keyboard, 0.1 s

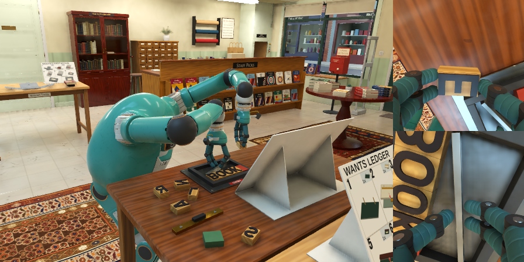R 97 492 1100, 8 99 -7, -82 10 56, 12, tips 0 -15 145, 12 15 147, -12 15 147. L 212 439 1237, 0 100 -1, 16 -1 -99, 45, tips 0 31 145, 12 -31 146, -12 -31 146. Base. Camera 529, 1 30 95, 100 -2 0

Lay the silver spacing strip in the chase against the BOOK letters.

R> r1 s1 k2 l3 z23 thumb 0 -1 0 L> x15
